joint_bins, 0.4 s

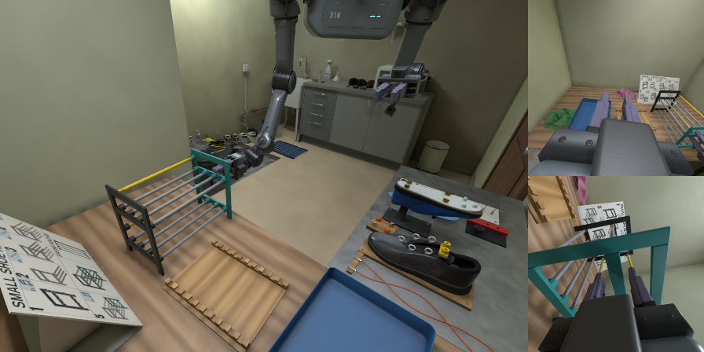R joints -20 -6 23 61 21 47 -72, 287 -466 177, 79 -61 0, 0 0 100, 44. L joints -19 3 -16 128 -24 -26 0, 447 7 522, 78 -61 -14, -62 -78 -9, 26. Torso joints 774. Base. Camera 1069 -276 644, -86 -1 -51, -3 100 3

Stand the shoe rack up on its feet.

111 116 124 137 132 139 129 119 128 128 128 128 128 128 128 71 128 128 128 128
